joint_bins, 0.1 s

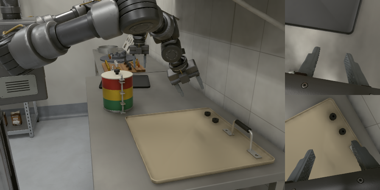R joints 116 38 -124 99 -47 -8 -93, 669 -276 167, 54 12 -83, 76 -48 43, 73. L joints 111 15 -128 61 -71 33 20, 660 261 148, 1 0 -100, 91 -41 1, 49. Torso joints 727. Base. Camera 133 -1055 484, 36 87 -35, 92 -38 0

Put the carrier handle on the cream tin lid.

123 134 129 116 137 134 104 169 128 128 128 128 128 128 128 113 128 128 128 128
